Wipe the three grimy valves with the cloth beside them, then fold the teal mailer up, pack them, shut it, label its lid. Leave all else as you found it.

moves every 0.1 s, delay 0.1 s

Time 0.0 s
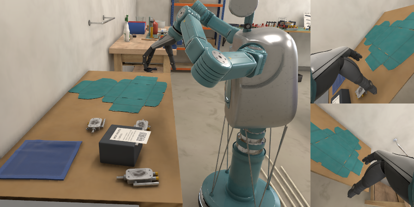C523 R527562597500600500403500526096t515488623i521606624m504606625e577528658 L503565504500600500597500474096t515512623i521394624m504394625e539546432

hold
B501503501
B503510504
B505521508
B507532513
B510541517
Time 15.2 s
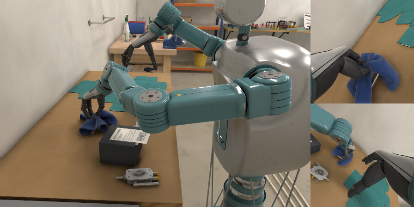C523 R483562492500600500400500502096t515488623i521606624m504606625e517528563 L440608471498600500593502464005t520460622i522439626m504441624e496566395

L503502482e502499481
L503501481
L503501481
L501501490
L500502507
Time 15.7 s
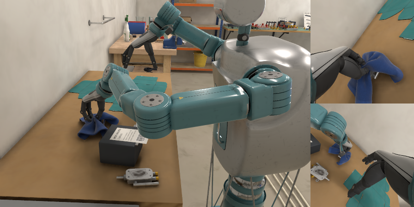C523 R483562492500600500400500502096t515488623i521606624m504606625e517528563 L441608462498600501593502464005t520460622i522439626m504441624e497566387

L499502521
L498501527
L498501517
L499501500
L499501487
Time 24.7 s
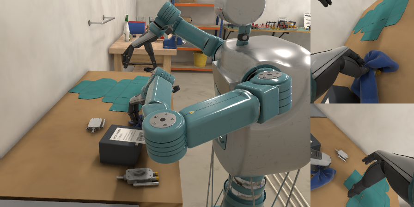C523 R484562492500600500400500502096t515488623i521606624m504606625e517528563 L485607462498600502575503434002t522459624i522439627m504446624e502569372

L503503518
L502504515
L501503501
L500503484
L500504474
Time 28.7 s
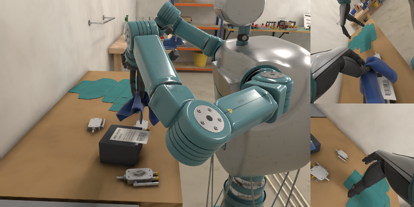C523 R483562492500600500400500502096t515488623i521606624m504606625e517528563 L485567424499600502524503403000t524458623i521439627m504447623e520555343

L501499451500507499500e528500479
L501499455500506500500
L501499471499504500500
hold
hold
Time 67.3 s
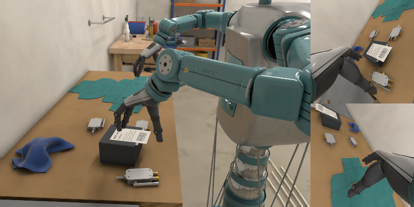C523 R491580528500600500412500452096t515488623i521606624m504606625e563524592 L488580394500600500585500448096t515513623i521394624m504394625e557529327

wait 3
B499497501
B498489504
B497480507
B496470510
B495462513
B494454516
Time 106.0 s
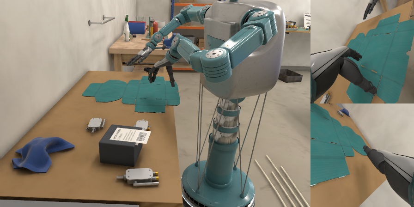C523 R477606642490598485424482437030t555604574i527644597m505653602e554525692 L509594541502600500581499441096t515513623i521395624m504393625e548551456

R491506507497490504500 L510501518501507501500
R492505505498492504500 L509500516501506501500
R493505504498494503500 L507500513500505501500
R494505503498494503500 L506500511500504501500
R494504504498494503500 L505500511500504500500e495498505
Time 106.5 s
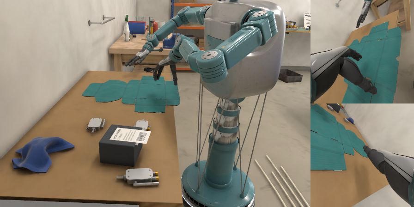C523 R473609644486597479435475428030t555604574i527644597m505653602e549527690 L513594548500600501574501433096t515513623i521395624m504393625e546552460

R494504503499494502500 L506500511501504500500e495498506
R494504503499494502500e495508496 L506500511501504501500
R492508504498492503500e494519495 L508502515501507501500
R488513505496487505500e491529491 L512505522501511502500
R482523499495487506500e483541483 L512511522503509504500
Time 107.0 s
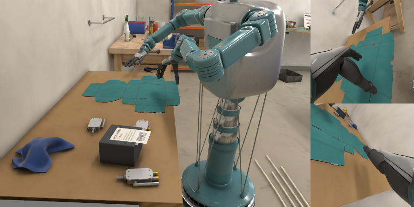C523 R468613646483594472451467419030t555604574i527644597m505653602e545535688 L519596557498600503564504423096t515513623i521395624m504393625e544553464

R475533489496491504500e478551473 L510518515507505506500
R475535482498496502500e478549469 L506521507509501508500
R480534480499498501500e482542468 L504523501510500508500
R487523485499499501500e488527476 L503517499507500506500
R494511493
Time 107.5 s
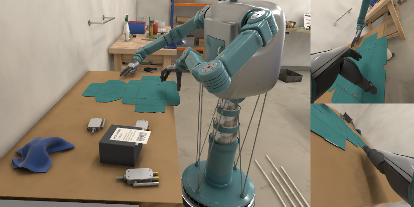C523 R458628638483593466458462418030t555604574i527644597m505653602e535557674 L521605560487598516561521424096t515513623i521395624m504393625e553564462

L500502500
hold
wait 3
L500499500
hold
hold
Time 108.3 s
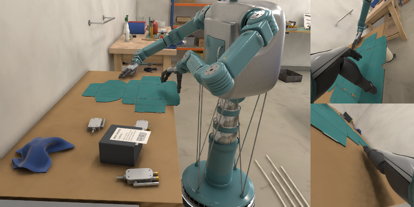C523 R458628638482593467458462418030t555604574i527644597m505653602e534558673 L521605560487598516561521424096t515513623i521395624m504393625e553564461

hold
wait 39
L500504499502500501500
L500508499503500502500
Re502503500 L501510499503500503500
L501509499503500503500
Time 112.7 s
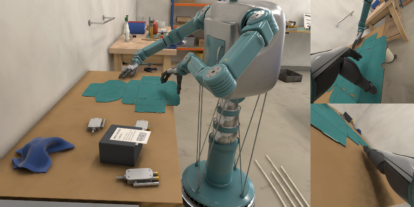C523 R458628638482593467458462418030t555604574i527644597m505653602e535558673 L521608560484597520560526425096t515513623i521395624m504393625e556567460

L501508499
Re502503499 L500507499
L500507500
R500500500 L500507500
L500508500t500499500
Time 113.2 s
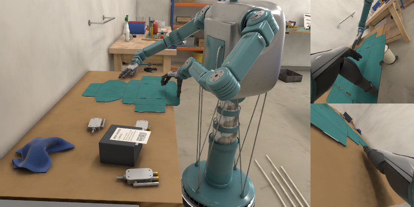C523 R458628638482593467458462418030t555604574i527644597m505653602e535559673 L521611560483596521560527425096t515513623i521395624m504393625e558569460

L500508500
hold
L500504500
Lt501499501
hold
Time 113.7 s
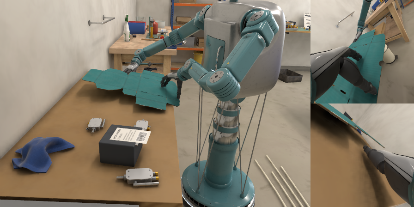C523 R458628638482593467458462418030t555604574i527644597m505653602e535559673 L521613560483596521560527425096t514513622i521395624m504393625e559569460

hold
Lt502498500
hold
hold
hold
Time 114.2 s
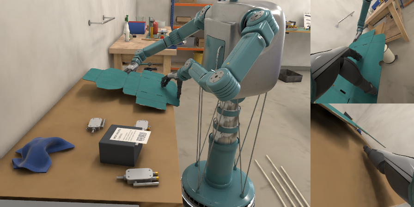C523 R458628638482593467458462418030t555604574i527644597m505653602e535559673 L521613560483596520560526425096t515513622i521395624m504393625e559569460

hold
Lt502497501
Lt503496501
Lt503495501
hold
hold
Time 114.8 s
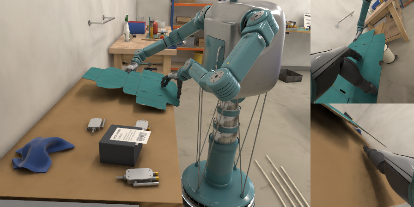C523 R458628638482593467458462418030t555604574i527644597m505653602e535559673 L521613560483596520560526425096t516510623i521395624m504393625e559569460

hold
hold
hold
Lt500496501
hold
hold
Lt500496501
hold
hold
Lt499496501
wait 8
Lt499496500
hold
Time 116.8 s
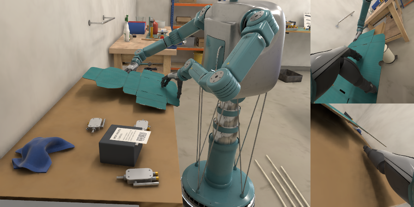C523 R458628638482593467458462418030t555604574i527644597m505653602e535559673 L521613560484596521561526425096t516510623i521395624m504393625e559569460

hold
Lt499496501
hold
hold
hold
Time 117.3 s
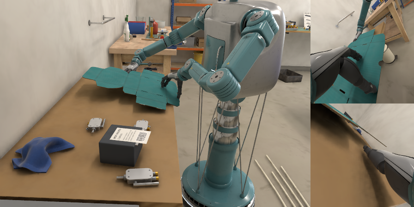C523 R458628638482593467458462418030t555604574i527644597m505653602e535559673 L521613560484596521561526425096t516510623i521395624m504393625e559569460

Lt498496501
hold
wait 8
R496501490
R492501480
R490501474
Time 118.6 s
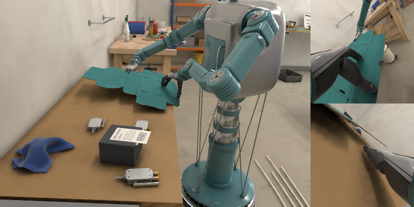C523 R456629634482593467458462418030t555604574i527644597m505653602e534560671 L521613560484596521561526425096t515510623i521395624m504393625e559569460

R490500475
R492500475
R494500475 L499501500
R497500474 L498495501500498499500
R498499476500501500500 L496489502498495497500
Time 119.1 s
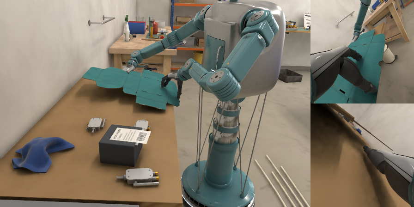C523 R453629621483593467458463418030t555604574i527644597m505653602e531562667 L521612560484597520562526426096t515510623i521395624m504393625e558569461

R499499485 L493489504496492495500
R500499494500500500500 L491494506494488492500t500501500
L491496507493486491500t501505500
L490496506492486490500
L491497505492486490500
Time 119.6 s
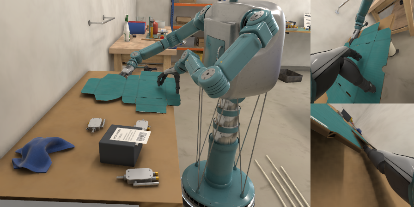C523 R452628617483593467457463418030t555604574i527644597m504653602e531562667 L517609562495600507578508438096t515511623i521395624m504393625e550569472

L491499505492486491500e482496527
L494505505494490493500
L495511503497494496500
L498514501
L499514500499499500500
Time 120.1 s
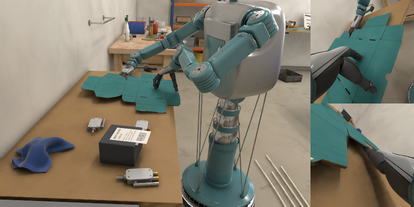C523 R452628617483593467457463418030t555604575i527644597m505653602e531562667 L514612564505600498587495451096t515512623i521395624m505394625e546570481

Rt499501500 L500510500
L501507499m499500501
Rt500501499 Lm499499501
Rt501500500i500501499m499501499
Rt501499500
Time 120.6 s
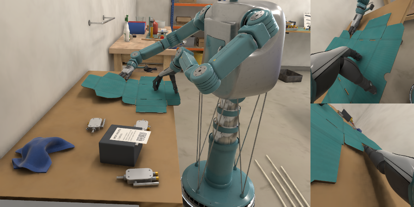C523 R452628617483593467457463418029t555604574i526644597m504653602e531562667 L514613564503600498587496451096t515512623i521395624m504394625e547570481

R496494499500499500500t502499500
R492486496501496499500t501500500i501500499m500501499
R492478497502494499500
R496473503502494499500t499500500i500500499 L501505499m501500501
R502471508501494499500t500499500m500501498e498481512
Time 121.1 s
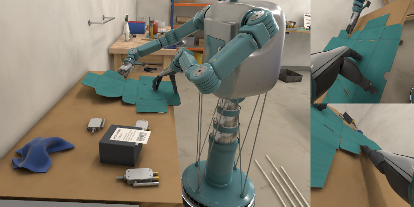C523 R450621617486594469463466414029t556604574i527641600m504653602e527558667 L514613564503600498587497452096t515512623i521395624m503393625e547570481

R506471510501494500500t499500500i500502496e501480514 Lm501501502
R509473509501494500500i501503495m501501499
R510473509501494499500i501504494 Lm502501502
R513474508501494499500i502504493m500499501
R515475506501494499500i502505492 L501506499499501497500
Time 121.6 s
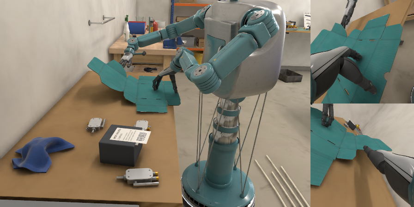C523 R456605622491595471472469409028t555604574i525639602m504654601e529549674 L514612564502600499588497452096t515512623i521395624m503393626e547570481

R518477505501493500500i503506490m500499501
R521479503501493500500i503507489 Lm502501500
R523482502501493500500i503506489 L502506500
R525485501501493499500i503504491
R527487501501493499500i503505491 Lm502501501
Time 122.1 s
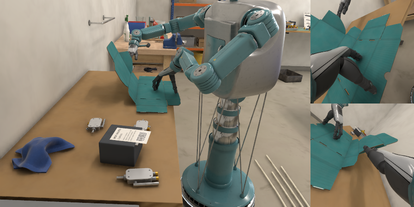C523 R466597623494596473481472406030t555604574i526643594m504653602e536541681 L514613564502600498587497452096t515512623i521395624m504394625e547570481

R528490501502493499500i503504493
R529494501501494500500i504504495
R530499500501496500500i504503497 Lm502500501
R530503500i504503498
R530506500i503502499
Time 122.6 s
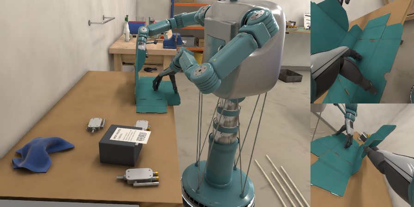C523 R483595624496597475488474404031t555604574i527646590m504653602e544533688 L514613564503600498587497452096t515512623i521395624m504394626e547570481

R529509501i503502500 Lm502500500
R528511501
R527513501i502500501
R526515501i502500501
R520513501i502500501
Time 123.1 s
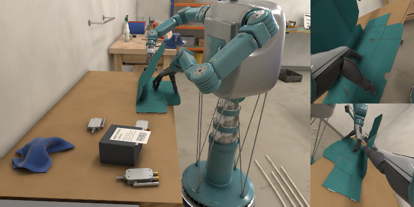C523 R497601624497597474488474404032t555604574i528648591m504653602e551526691 L514613564503600498587497452096t515512623i521395624m504393625e547570481

Ri502500501
R502502500i501499502
Ri501497504
Ri501497504 Lm501501501
Ri501497504
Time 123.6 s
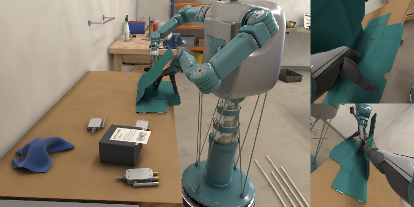C523 R498602624497597474488474404031t555604574i528646594m504653602e551525691 L514613564503600498587497452096t515512623i521395624m504393625e547570481

Ri500497504
hold
hold
Ri500498502
hold
Ri499499501
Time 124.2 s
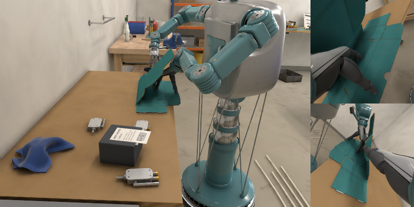C523 R498602624497597474489474404030t555604574i527644597m504653602e551525691 L514613564503600498587497452096t515512623i521395624m504393625e547570481

Ri499498502
hold
hold
hold
R493496500
R481489499i501499501
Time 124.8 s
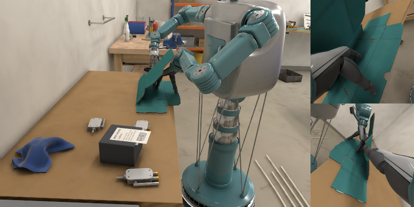C523 R496600624497597474489474404029t555604574i526642598m505653602e551525691 L514613564503600498587497452096t515512623i521395624m504393625e547570481

R471485499
R466485499
R465489499i501500500
R464492499500501500500e481517489 Lm501501501
R464496499499502500500i501501499
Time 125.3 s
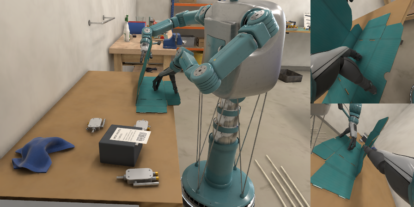C523 R479594623497597474488474404029t555604574i527642598m505653602e543534687 L514613564503600498587497452096t515512623i521395624m504393625e547570481

R463501498499503501500
R467506509499503501500
R475510529
R489519540499504500500
R507531535499508500500i500501499
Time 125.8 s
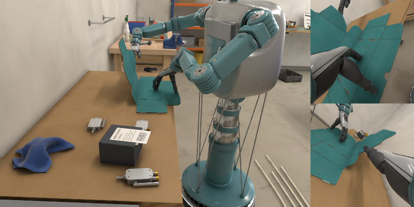C523 R467598633495596472484472405029t555604574i527643597m504653602e537541682 L514613564503600498587497451096t515512623i521395624m504394625e547570481

R520539526499511501500 Lm501501501
R527543519498513501500
R523535513499511501500
R512518506
R503504501500501500500
